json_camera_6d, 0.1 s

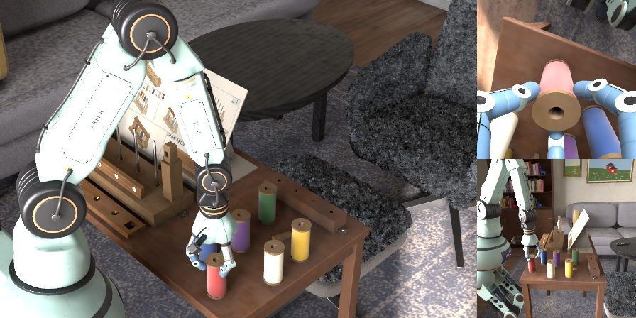R -49 229 1650, 1 82 57, -55 -47 68, 39, tips 0 -27 146, 24 14 146, -24 13 146. Base. Camera 1229, 0 -82 -58
{"arm": {"position": [-0.049, 0.229, 1.650], "rotation": [-0.832, 0.324, -0.450, -0.554, -0.475, 0.684], "gripper": 0.039, "thumb": [0.000, -0.027, 0.146], "index": [0.024, 0.014, 0.146], "middle": [-0.024, 0.013, 0.146]}, "base": [0.000, 0.000, 0.000]}

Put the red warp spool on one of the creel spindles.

{"arm": {"position": [-0.049, 0.226, 1.648], "rotation": [-0.832, 0.324, -0.450, -0.554, -0.475, 0.684], "gripper": 0.024, "thumb": [0.000, -0.014, 0.141], "index": [0.006, 0.004, 0.138], "middle": [-0.006, 0.003, 0.138]}, "base": [0.000, 0.000, 0.000]}
